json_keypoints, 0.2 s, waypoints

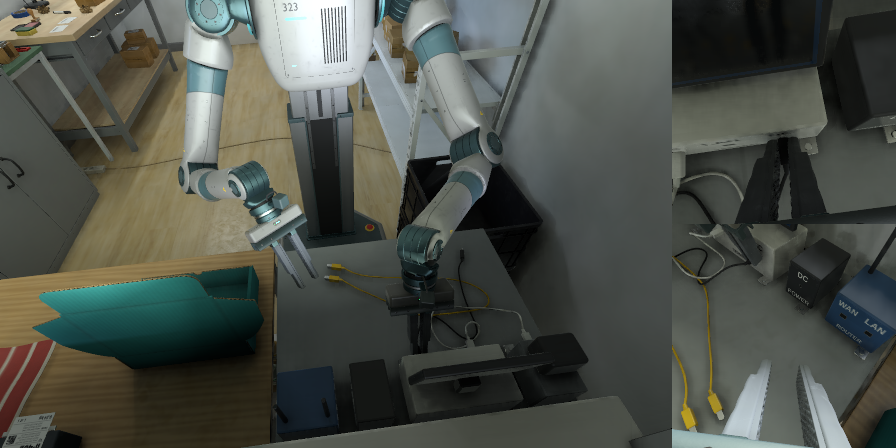R 583 -101 133, 53 36 -76, 56 -83 0, 28. L 758 127 56, 43 -1 -90, -2 -100 0, 10. Base. Camera 1012 -55 788, -67 5 -74, 13 99 -5
{"right": {"points": [518.8, -144.3, 224.5, 569.4, -80.9, 132.9, 596.4, -120.9, 132.8]}, "left": {"points": [706.3, 127.5, 164.3, 757.4, 111.5, 55.8, 758.0, 141.7, 55.9]}, "base": [0.0, 0.0, 0.000]}

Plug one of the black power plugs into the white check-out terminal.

{"right": {"points": [519.5, -144.4, 224.1, 570.0, -81.0, 132.5, 597.0, -121.0, 132.4]}, "left": {"points": [712.7, 127.0, 164.3, 765.5, 116.0, 56.6, 765.9, 136.0, 56.6]}, "base": [0.1, 0.0, 0.000]}
